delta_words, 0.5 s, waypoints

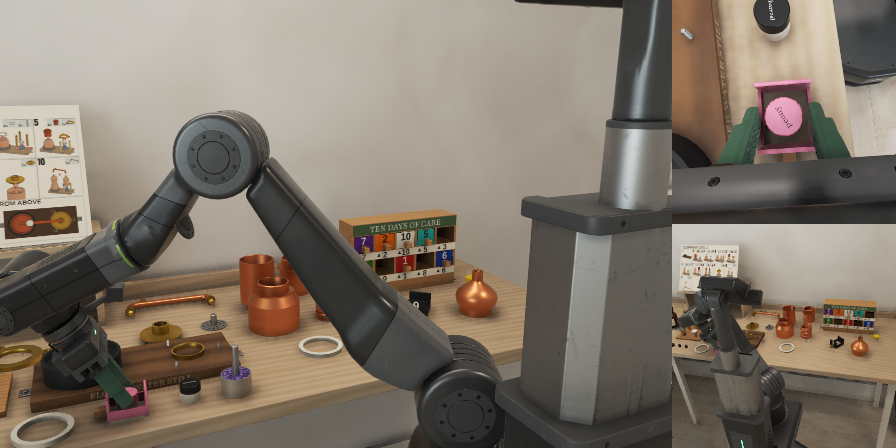R -335 467 844, 47 87 18, 36 0 -93, 43. Base. Camera 506, 0 23 97, 100 0 0

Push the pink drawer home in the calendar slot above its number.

R left 13 up 24 near 5 tipnear 2 tipleft 4 close 5 B500501500
